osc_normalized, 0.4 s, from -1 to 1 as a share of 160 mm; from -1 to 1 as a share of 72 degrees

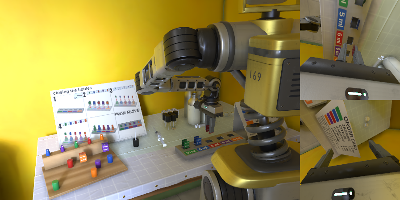R 467 -289 981, 36 7 -93, 91 17 37, 110. L 368 18 837, 0 0 -100, 96 29 0, 20. Base. Camera -532 367 1293, 94 -9 -31, -11 -99 -4

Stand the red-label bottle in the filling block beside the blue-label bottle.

[0.000, 0.000, 0.000, 0.000, 0.000, 0.000, -1.00, -0.001, -0.003, -0.059, 0.000, 0.000, 0.000, 0.75, 0.000, 0.000, 0.000]
